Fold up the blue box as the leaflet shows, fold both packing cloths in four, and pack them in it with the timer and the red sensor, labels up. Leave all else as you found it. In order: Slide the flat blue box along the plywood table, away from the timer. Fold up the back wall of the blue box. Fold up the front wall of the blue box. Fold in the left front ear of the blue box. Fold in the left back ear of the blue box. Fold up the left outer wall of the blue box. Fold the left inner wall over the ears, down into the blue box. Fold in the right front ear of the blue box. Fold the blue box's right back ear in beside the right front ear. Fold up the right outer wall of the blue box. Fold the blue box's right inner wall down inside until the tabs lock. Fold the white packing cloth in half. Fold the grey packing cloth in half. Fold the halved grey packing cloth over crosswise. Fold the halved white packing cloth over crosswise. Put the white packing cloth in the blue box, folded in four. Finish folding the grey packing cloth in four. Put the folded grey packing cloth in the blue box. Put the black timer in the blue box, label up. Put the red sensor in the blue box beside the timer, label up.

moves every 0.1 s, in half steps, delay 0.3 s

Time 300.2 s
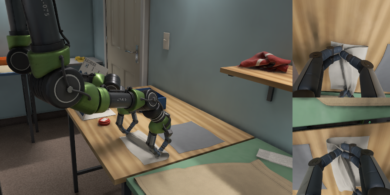C519 R510635463500600500412500453000t500494642i512508644m488506644e439549396 L477634504500600500589500546000t500505641i512494644m488494644e380549485

hold
hold
hold
R497502496 L498500499
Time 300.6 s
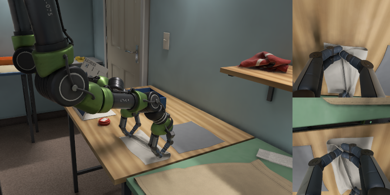C519 R511637464500600500412500453000t500494642i512508644m488506644e441548397 L479637505500600500589500546000t500505641i512494644m488494644e384549485

R496502495t500510496i500491497m500492497
R495502493t500499501i500499500m500501500
R492502493t500490503i500507501m500509502
R492502493t500489503i500509501m500510502
R491500495t500489503m500509502 Li500512495m500513495
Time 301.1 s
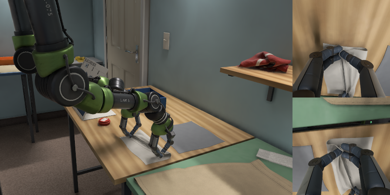C519 R511637463500600500412500453000t500493642i512508645m488507644e440548397 L479637505500600500589500546000t500505641i512494644m488494644e384549485

R491500495t500490502i500509501m500507501 L496500498t500490496i500508497m500509497
R491500495t500489502i500509502m500508501 L495500497t500501501i500499500m500499500
R491500495t500490501i500509501m500507501 L493500496t500508503i500494502m500493502
R493502496t500490501i500509501m500508501 L493498496t500512503i500491502m500491502
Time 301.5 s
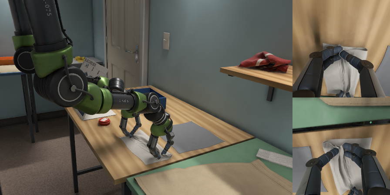C519 R510637463500600500412500453015t500483645i512515646m488516646e439549396 L479637505500600500589500546000t500505642i512494644m488494644e384549485

R493502496t500493500m500506500 L493498496t500512503i500492502m500492502
R491502495t500493500i500508501m500507500 L493500496t500511502i500492501m500491501
R491502495t500495500 L493500496t500509502i500494501m500492501
R491502495t500495500i500508500m500506500 L491502495t500509501i500493501m500492501
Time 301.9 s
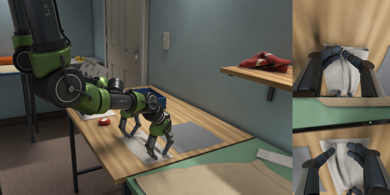C519 R509637462500600500412500453033t500473646i512524647m488523647e439549395 L478637504500600500589500546008t500513644i512488646m488488646e383549485

R491502495i500507500 L491502495t500507501i500494501m500493501
R491502495i500504500 L491502495t500507501i500493501m500493501
R491502495t500500499i500501500m500500499 L490502497i500494500
R491502495t500503499i500499500m500498499 L490502497t500506500i500494500m500494500
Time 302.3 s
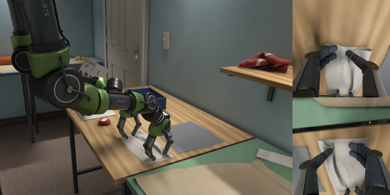C519 R508637462500600500412500453043t500469646i512528646m488529647e438549395 L477637504500600501589500546024t500522646i512481647m488480647e382549485

R491500495m500498500 L491502495i500496500
R491500495t500499501i500503501m500501501 L491502495i500501500m500498500
R491500495t500497501i500505501m500503501 Lt500496499i500504499m500504499
R493500496t500495500i500507500m500505500 Lt500486496i500510497m500511497
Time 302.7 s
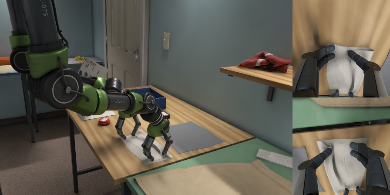C519 R507637461500600500412500453043t500469645i512528646m488529646e437549394 L476637503500600501589500546036t500527646i512474647m488474647e381549485

R493502496t500495500i500507500 Lt500477492i500516495m500517495
R493500496t500495500i500508500m500503500 Lt500479492i500515495m500516495
R493500496t500494500i500509501m500503500 Lt500490497i500508498m500509498
R493500496t500493500m500504500 Lt500501502i500501501m500502501
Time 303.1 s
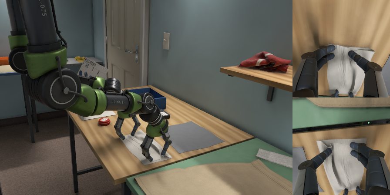C519 R506637460500600500412500453050t500465645i512532646m488534647e436549393 L475637503500600500589500546015t500515642i512484644m488483644e380549485

R493500496t500493500i500502500m500504500 Lt500504504i500499502m500498502
R493500496i500501500 Lt500505504i500498502m500497502
Lt500504503i500498502m500497502
Lt500503502
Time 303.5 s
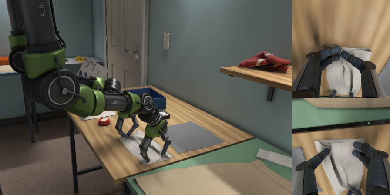C519 R505637460500600500412500453061t500460645i512539647m488537647e435549392 L475637503500600500589500546001t500508640i512490643m488490643e380549485

Rt500499501 Lt500503501i500498501
Rt500502500i500498500m500498500 Lt500503501m500499501
R498500499t500507500i500495500m500495500
Rt500510499i500493499m500493499 Lt500502501m500499501
Ri500494499m500494499
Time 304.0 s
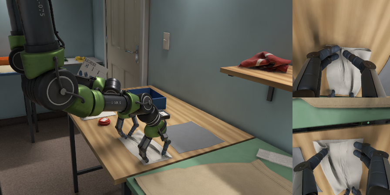C519 R505637459500600500412500453064t500457646i512539647m488538647e435549392 L476637503500600500589500546009t500513644i512487645m488487645e380549485

Ri500495500m500495500 Lt500502501i500498501m500498501
Rm500496500
hold
Ri500498500
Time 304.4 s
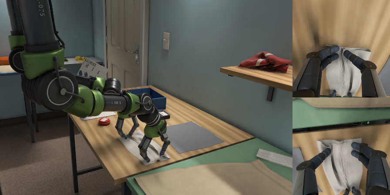C519 R505637459500600500412500453048t500466645i512532646m488531646e435549392 L476637503500600500589500546010t500514644i512486646m488487646e380549485

Rt500500501i500499500
R500486500 L500490500t500503501i500497501m500497501
R500470500 L499478502
R500454500t500499500i500501500m500502500 L501466503t500511501i500489500m500488500
R500448500i500502500m500503501 L500460504t500503500i500498500m500497500
R501446498t500496500i500506500m500507501 L499454506t500509500i500492500m500491500
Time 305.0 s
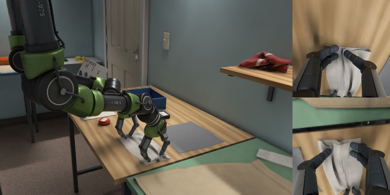C519 R505636459500600500412500453046t500467645i512530646m488529646e435549391 L476636503500600500589500546014t500516645i512484647m488485647e380549485

R499448497t500498500i500504500m500504500 L498452508i500494500
R500448496t500498500i500503500m500504500 L496450512
R501448494t500501500i500500501m500501500 L496448516t500501500i500498500m500498500
R502448492 L492444519t500501500i500498500m500498500
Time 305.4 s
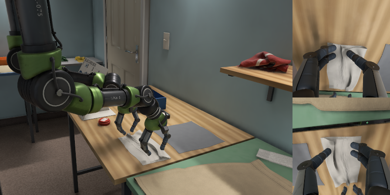C519 R505627459500600500412500453052t500464645i512533646m488533647e433549389 L476629504500600500589500546030t500524646i512477647m488477647e378549484

R502448492t500502500i500498500m500498500 L490442522t500501500
R500450491t500503500i500497500m500497500 L488440523
R501450489t500501500i500499500m500499500 L488438526
R500462491 L490452519
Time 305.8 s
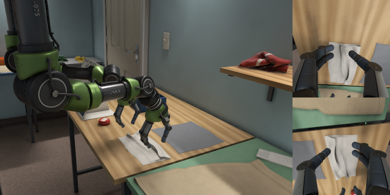C519 R505619459500600500412500453053t500465645i512534647m488535647e431549388 L475620507500600500589500546037t500528646i512473647m488473647e375549484

hold
hold
R498498499
hold
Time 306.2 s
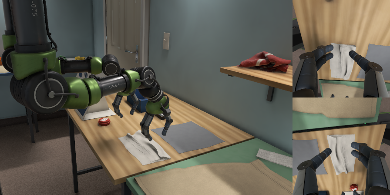C519 R506611457500600500412500453050t500466645i512533647m488533647e430549387 L473611511500600500589500546039t500528646i512472647m488472647e374549483

hold
R501510507t500502500i500498500m500498500 L512508491t500501500i500499500m500499500
R503522515t500505499i500495499m500496499 L524520481t500502500i500498500m500498500
R505532521t500502500i500497500m500498500 L531528476
R506536522t500507499i500494499m500494499 L531532476t500502500i500498500m500498500
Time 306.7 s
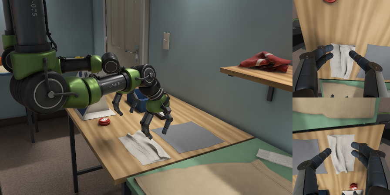C519 R506611457500600500411500453050t500466645i512533647m488533647e431549387 L473611511500600500589500546039t500528646i512472647m488472647e374549483

R506538519t500501500i500499500m500499500 L528532477
R505536516t500506499i500495499m500495499 L527534476t500502500i500498500m500498500
R501536514t500501500i500499500m500499500 L523534478
R501536514t500504500i500496500m500497500 L520536479498500499500t500502500i500498500m500498500
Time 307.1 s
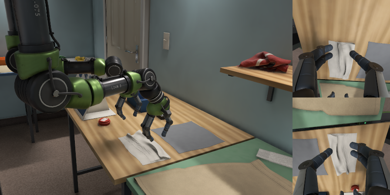C519 R507616461499600500412500453040t500471645i512528646m488529646e433549390 L478616507500600500589500546043t500531646i512470647m488470647e379549484

R502536513t500500501i500500501m500500501 L518536483
R501538510t500504500i500496500m500497500 L515538485t500502500i500498500m500498500
R500538509t500500501i500499500m500500501 L512538486
R499538506t500499500i500501500m500499500 L508538489
